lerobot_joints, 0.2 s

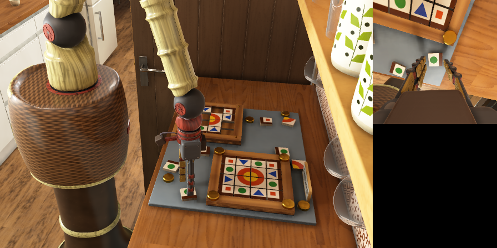R joints 39 20 44 94 0 22 -47, 412 -307 63, 0 0 -100, 14 -99 0, 52. Torso joints 417. Base. Camera 385 -1160 843, 2 83 -55, 100 -2 0
{"j1.pos": 38.9, "j2.pos": 19.6, "j3.pos": 44.1, "j4.pos": 94.4, "j5.pos": 0.0, "j6.pos": 22.0, "j7.pos": -47.1, "grip.pos": 39, "t1.pos": 416.6, "forward.pos": 0.0, "left.pos": 0.0, "turn_left.pos": 0.0}

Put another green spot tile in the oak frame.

{"j1.pos": 39.0, "j2.pos": 20.5, "j3.pos": 44.3, "j4.pos": 93.8, "j5.pos": 0.0, "j6.pos": 21.4, "j7.pos": -47.2, "grip.pos": 39, "t1.pos": 416.6, "forward.pos": -0.1, "left.pos": -0.2, "turn_left.pos": 0.0}
